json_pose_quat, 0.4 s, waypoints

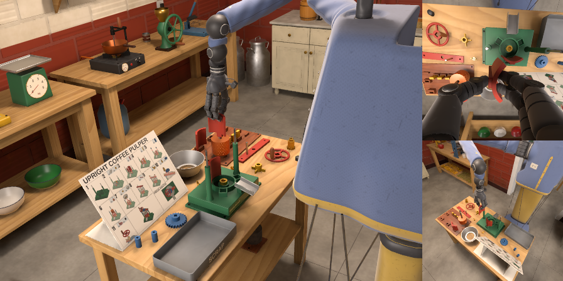R 651 -290 315, 3 3 -100, 7 100 3, 11, tips 0 -17 176, 15 16 178, -15 16 178. Base. Camera -177 1094 1057, 47 -75 -47, -86 -50 -6
{"arm": {"position": [0.651, -0.290, 0.315], "rotation": [0.012, 0.035, 0.999, 0.014], "gripper": 0.011, "thumb": [0.000, -0.017, 0.176], "index": [0.015, 0.016, 0.178], "middle": [-0.015, 0.016, 0.178]}, "base": [0.000, 0.000, 0.000]}

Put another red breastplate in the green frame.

{"arm": {"position": [0.576, -0.255, 0.265], "rotation": [0.003, 0.195, 0.981, 0.019], "gripper": 0.000, "thumb": [0.000, 0.017, 0.157], "index": [0.015, -0.014, 0.163], "middle": [-0.015, -0.013, 0.164]}}
